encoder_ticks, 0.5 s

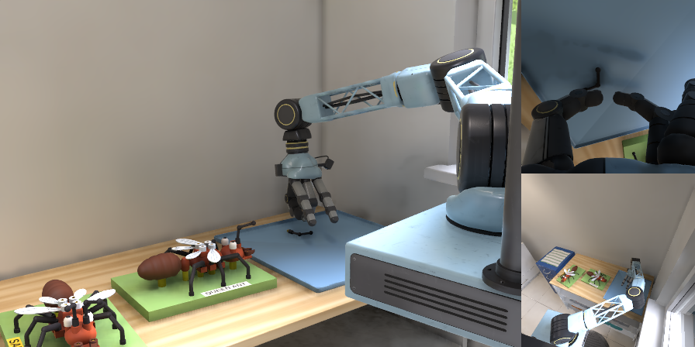R joints 59 82 72 72 -72 83 -147, 758 -351 836, -15 6 -99, -90 41 16, 15, tips 0 -20 158, 30 124 157, 0 18 160, -30 124 157. Torso joints 524. Camera -353 921 1361, 69 -69 -23, -71 -70 -2
2720,2984,2862,2869,1234,2992,380,15,0,-20,158,30,124,157,0,18,160,-30,124,157,524

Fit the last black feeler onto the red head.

2721,2995,2850,2853,1221,2967,354,15,0,-21,158,30,124,157,0,19,160,-30,124,158,524
